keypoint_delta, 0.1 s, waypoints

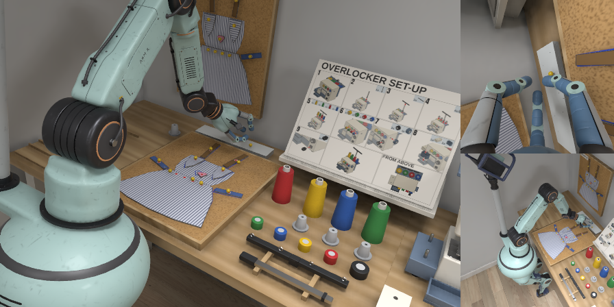R 109 600 1226, 70 59 41, -68 72 12, 21, tips 0 -19 146, 16 9 146, -16 10 146. Base. Camera 668, 5 49 87, 100 -9 0

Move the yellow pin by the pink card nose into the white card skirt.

R503498502500504494491506501t500500500i500500500m500500500 B500500500
